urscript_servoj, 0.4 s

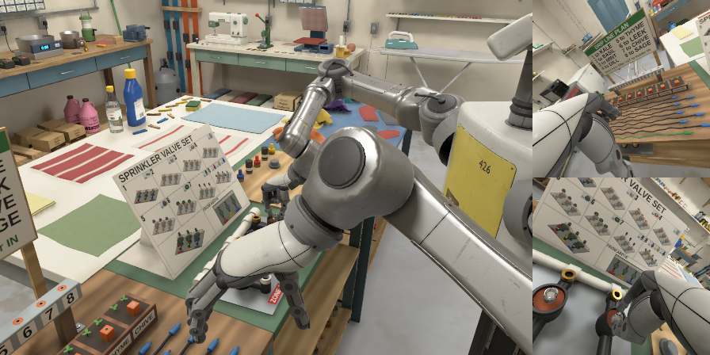R joints 69 77 -80 129 -133 86 -68, 493 -324 911, 0 0 -100, 78 -62 0, 7, tips 16 33 134, 17 65 135, 7 48 68, -11 46 60. L joints 57 86 -32 132 77 -84 61, 560 334 1179, 0 0 -100, -100 0 0, 104, tips 9 10 133, 25 -112 135, 7 -113 135, -11 -113 131. Torso joints 725. Base. Camera 560 716 1567, -4 -89 -46, -100 4 1
servoj([1.1973, 1.3487, -1.3998, 2.2531, -2.3200, 1.5040, -1.1799]) # right
rq_move(238) # right
set_thumb([0.016, 0.033, 0.134]) # right
set_index([0.017, 0.065, 0.135]) # right
set_middle([0.007, 0.048, 0.068]) # right
set_ring([-0.011, 0.046, 0.060]) # right
servoj([1.0033, 1.5092, -0.5588, 2.3115, 1.3355, -1.4725, 1.0654]) # left
rq_move(0) # left
set_thumb([0.009, 0.010, 0.133]) # left
set_index([0.025, -0.112, 0.135]) # left
set_middle([0.007, -0.113, 0.135]) # left
set_ring([-0.011, -0.113, 0.131]) # left
set_torso([0.725])
set_base([0.000, 0.000, 0.0000])

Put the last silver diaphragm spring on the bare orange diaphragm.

rq_move(224) # right
set_thumb([0.015, 0.029, 0.134]) # right
set_index([0.016, 0.069, 0.136]) # right
set_middle([0.007, 0.048, 0.069]) # right
